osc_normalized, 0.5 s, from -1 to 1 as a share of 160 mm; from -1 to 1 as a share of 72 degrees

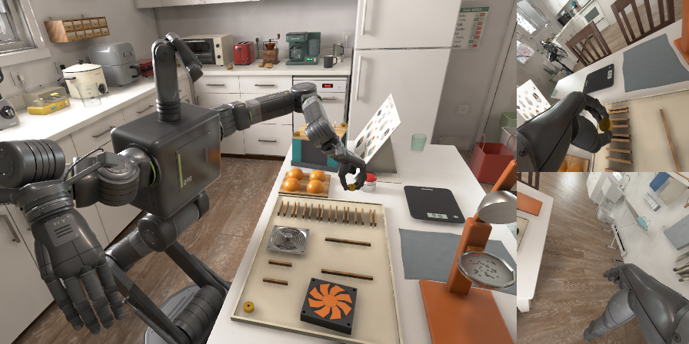R 275 -457 1067, 0 0 -100, 94 -35 0, 96, tips 15 -12 123, 21 106 124, 4 106 125, -13 107 122, -28 104 102. L 494 269 909, 1 0 -100, -76 -65 -1, 20, tips 15 -30 124, 24 -65 125, 6 -64 125, -10 -43 56, -22 -42 51. Base. Camera 676 -637 1452, -44 76 -47, 88 47 -6

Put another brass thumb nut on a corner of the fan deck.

[-0.003, 0.003, 0.002, 0.000, 0.000, 0.000, -1.00, 0.000, 0.000, 0.000, 0.000, 0.000, 0.000, 0.000, 0.000, 0.000, 0.000, 0.000, 0.000, 0.000, 0.000, 0.000, -0.281, 0.642, 0.135, -0.004, -0.002, 0.279, 0.89, 0.000, 0.000, 0.000, 0.000, 0.000, 0.000, 0.000, 0.000, 0.000, 0.000, 0.000, 0.000, 0.000, 0.000, 0.000, 0.000, 0.000, 0.000]
